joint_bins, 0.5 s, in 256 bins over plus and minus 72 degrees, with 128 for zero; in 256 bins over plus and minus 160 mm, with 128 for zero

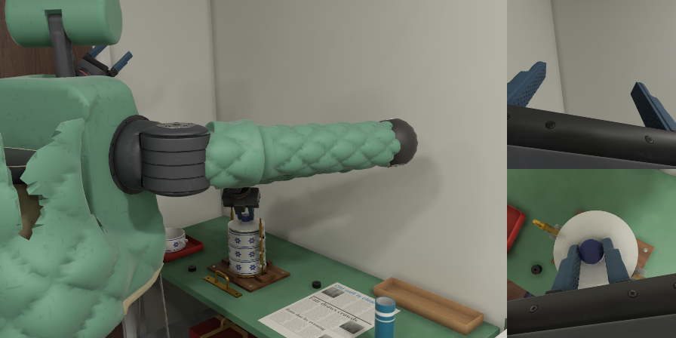R joints 86 37 -108 120 -139 65 82, 720 -36 202, 54 15 -83, 28 -96 0, 29. L joints 25 29 16 134 57 -31 156, 656 376 732, 71 -36 60, -20 -93 -32, 110. Torso joints 835. Camera -752 -838 819, 85 45 -27, 45 -89 -3

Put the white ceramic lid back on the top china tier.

126 128 128 127 127 127 128 160 128 128 128 128 128 128 128 255 128
